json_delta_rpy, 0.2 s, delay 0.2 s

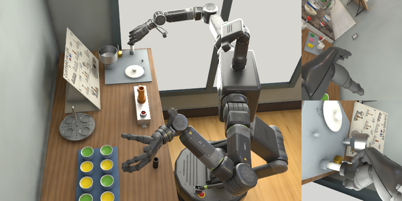R 599 -440 116, 67 -30 -68, 41 91 0, 36, tips 15 12 124, 15 81 125, 6 44 74, -10 41 65, -21 39 60. L 475 558 400, 98 19 2, 19 -98 3, 96, tips 15 12 123, 21 -106 124, 4 -106 125, -13 -107 122, -28 -104 102. Base. Camera 342 1149 1302, 6 -68 -73, -99 -10 1

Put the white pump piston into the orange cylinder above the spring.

{"right": {"position": {"x": -0.6, "y": 0.4, "z": -2.8}, "grip": 0.27, "thumb": {"thumb_x": 0.1, "thumb_y": 1.9, "thumb_z": 0.0}, "index": {"index_x": 0.0, "index_y": -3.2, "index_z": 0.0}}}
